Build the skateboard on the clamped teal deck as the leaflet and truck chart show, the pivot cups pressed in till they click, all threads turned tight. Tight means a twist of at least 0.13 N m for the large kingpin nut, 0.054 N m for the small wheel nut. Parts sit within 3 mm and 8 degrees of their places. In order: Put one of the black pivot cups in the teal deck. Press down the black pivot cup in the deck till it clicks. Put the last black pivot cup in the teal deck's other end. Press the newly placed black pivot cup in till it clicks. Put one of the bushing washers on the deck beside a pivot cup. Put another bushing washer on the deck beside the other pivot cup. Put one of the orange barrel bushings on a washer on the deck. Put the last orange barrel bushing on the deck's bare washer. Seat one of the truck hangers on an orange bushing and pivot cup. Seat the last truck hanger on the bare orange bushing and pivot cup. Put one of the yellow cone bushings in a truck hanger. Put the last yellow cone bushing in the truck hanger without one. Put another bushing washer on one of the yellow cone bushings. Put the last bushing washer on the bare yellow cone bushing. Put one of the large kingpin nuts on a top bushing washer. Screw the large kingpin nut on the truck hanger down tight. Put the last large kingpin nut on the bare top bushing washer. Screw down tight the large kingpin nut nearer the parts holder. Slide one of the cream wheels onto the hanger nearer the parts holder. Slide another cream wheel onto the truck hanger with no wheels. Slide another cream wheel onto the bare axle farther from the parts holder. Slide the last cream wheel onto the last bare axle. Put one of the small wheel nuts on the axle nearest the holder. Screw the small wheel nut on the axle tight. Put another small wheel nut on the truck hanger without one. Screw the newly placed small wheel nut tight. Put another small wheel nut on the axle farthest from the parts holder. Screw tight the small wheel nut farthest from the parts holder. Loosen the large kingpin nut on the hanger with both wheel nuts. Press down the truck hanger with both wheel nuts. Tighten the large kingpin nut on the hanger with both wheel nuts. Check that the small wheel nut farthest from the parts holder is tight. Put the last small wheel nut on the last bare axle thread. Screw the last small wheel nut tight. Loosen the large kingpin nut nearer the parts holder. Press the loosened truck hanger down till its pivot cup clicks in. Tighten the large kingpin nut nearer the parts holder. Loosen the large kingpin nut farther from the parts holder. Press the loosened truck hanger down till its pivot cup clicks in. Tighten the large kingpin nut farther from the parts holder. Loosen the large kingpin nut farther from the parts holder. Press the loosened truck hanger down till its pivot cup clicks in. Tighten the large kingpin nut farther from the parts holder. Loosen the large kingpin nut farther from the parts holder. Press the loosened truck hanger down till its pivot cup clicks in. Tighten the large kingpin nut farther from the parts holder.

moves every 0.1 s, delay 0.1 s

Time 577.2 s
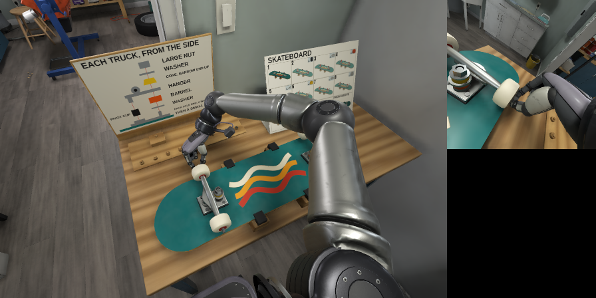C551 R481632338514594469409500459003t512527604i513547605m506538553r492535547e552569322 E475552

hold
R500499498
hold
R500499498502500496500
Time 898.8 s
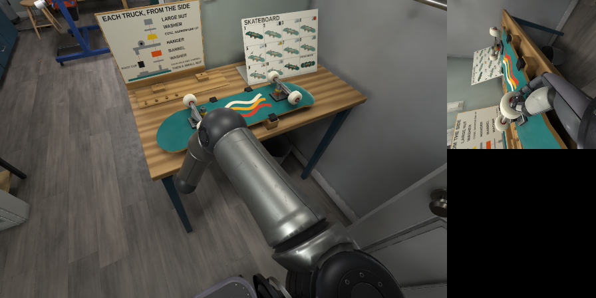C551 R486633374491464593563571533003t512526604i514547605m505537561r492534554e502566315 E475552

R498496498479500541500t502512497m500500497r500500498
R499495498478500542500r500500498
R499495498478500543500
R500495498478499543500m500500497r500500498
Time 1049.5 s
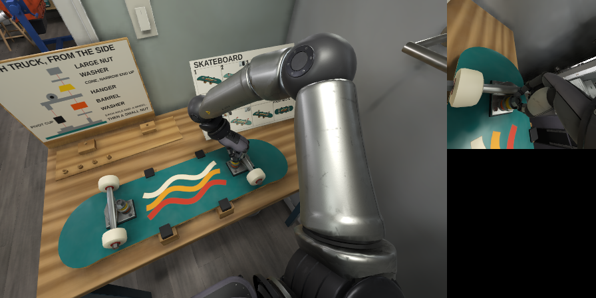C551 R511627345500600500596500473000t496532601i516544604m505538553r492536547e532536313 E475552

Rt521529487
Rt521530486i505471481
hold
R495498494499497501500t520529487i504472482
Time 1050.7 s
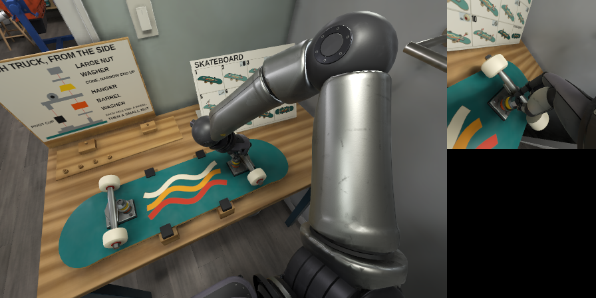C551 R511627345500600501582500558000t498531602i515546605m505538553r492536547e537529308 E475552

R500499494499443500500t514522492
R500499494499443500500t513522492
R501499495499443500500i503477488
R501499495499443500500t511522492
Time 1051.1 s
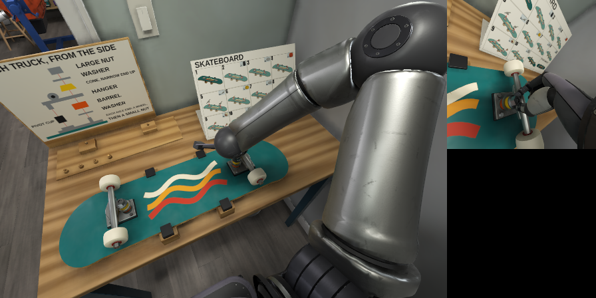C551 R511627345500600500530500595000t500530602i515547606m506538553r492536547e548526305 E475552

R501499495500442500500
R502499496500442499500
R502499496500443499500
R502499497500443499500t510521493
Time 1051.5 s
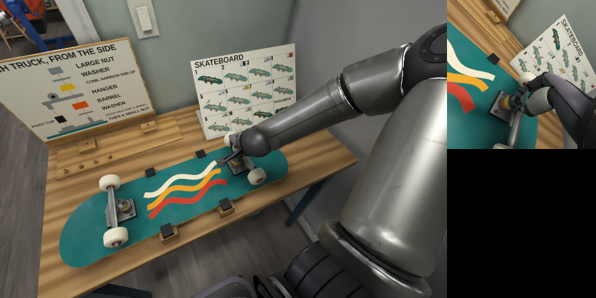C551 R510627345500600500465500594000t499530602i515547606m505538553r492536547e561526300 E475552

R502499498500443500500
R503499498500443500500
R503499499500443500500
R503499500500443499500e495510513
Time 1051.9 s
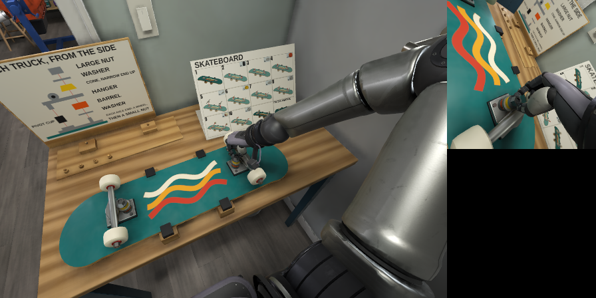C551 R510627345500600500416500554000t498530602i515546605m506538553r492536547e564526299 E475552

R503499500500443499500
R502498501500446500500t510520493
R502498501500461500500
R502499502
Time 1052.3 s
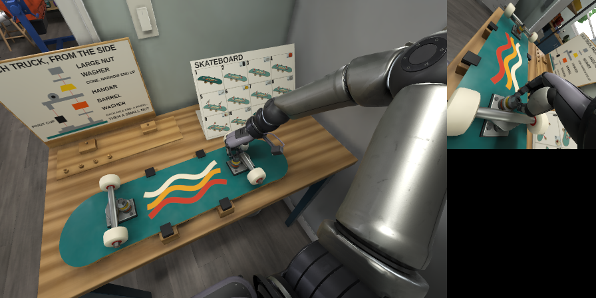C551 R510627344500600500400500493000t497531602i515546605m506538553r492536547e563531304 E475552

Re495500503
hold
hold
hold
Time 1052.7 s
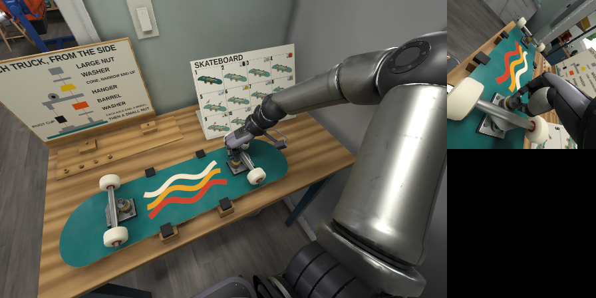C551 R510627344500600499402500481000t496532601i515545605m505538553r492536547e561532306 E475552

hold
R500498503501499500500t506510498i501489495
R500498503501500500500t500499500i500499500
R500498503501517500500t500498500i500502500
R500497503501539500500t500497500i499502500
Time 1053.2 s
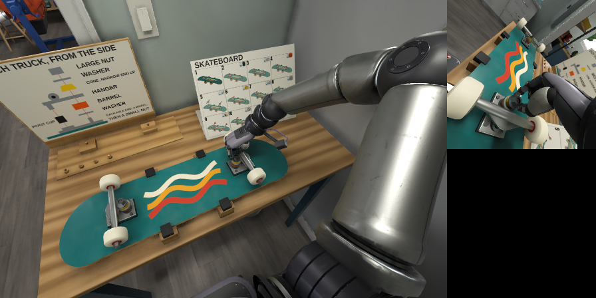C551 R510627344500600500402500481000t496531601i516547606m505538553r492536547e561532306 E475552

R500498503501556500500t500496500i499502499
R500498501500563500500t504492501i499507499m500499502r500499502
R501499500500565500500t509491502i498509499m500500505r500499504
R501499500500565500500t512493503i498510499m500500505r500498505
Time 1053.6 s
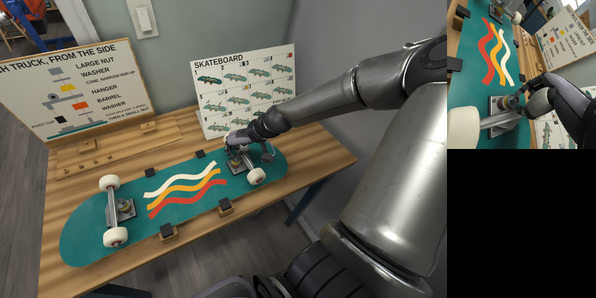C551 R510627345500600500408500540008t498525602i515553605m506537553r492535548e564528301 E475552

R501500499500565499500t511497502i498505500m500500505r500499505e496495497
R501499499500565499500t508499501i499501500m500500504r500499504
R501500498500564499500m500499504r500500503
R501500499500564499500i500498500
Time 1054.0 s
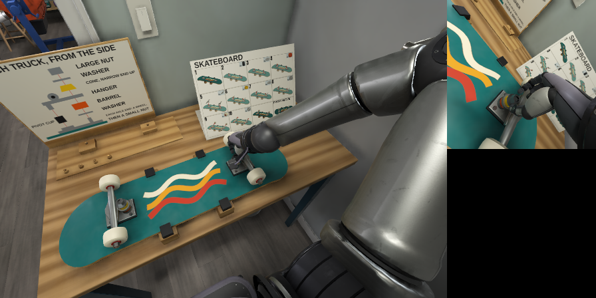C551 R510626345500600499460501592016t510520604i513560605m506537560r492534554e563525299 E475552

R500500499500564499500t501500500r500500501
R500499499501564499500m500500501e454500517
R500499499501564499500
R500499498500564499500t501500500
